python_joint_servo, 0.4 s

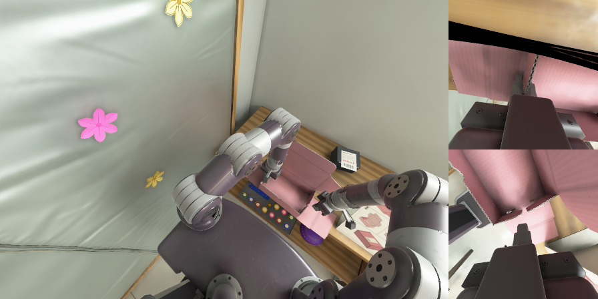R joints -2 27 52 84 24 15 -92, 416 -151 861, 4 11 -99, 95 -32 0, 0. L joints -12 65 14 89 1 12 8, 447 105 776, 0 0 -100, -6 -100 0, 6. Torso joints 773. Base. Head 39 56. Camera -4 44 1636, 43 35 -83, 63 -78 0
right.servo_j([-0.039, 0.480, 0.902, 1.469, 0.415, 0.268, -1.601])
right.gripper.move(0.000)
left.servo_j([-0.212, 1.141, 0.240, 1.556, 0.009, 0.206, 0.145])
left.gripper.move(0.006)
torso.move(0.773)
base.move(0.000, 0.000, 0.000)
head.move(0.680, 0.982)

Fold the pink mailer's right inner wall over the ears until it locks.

right.servo_j([0.232, 0.282, 1.253, 1.344, 0.924, 0.371, -1.978])
left.servo_j([-0.211, 1.160, 0.240, 1.542, 0.010, 0.205, 0.144])
left.gripper.move(0.000)
torso.move(0.772)
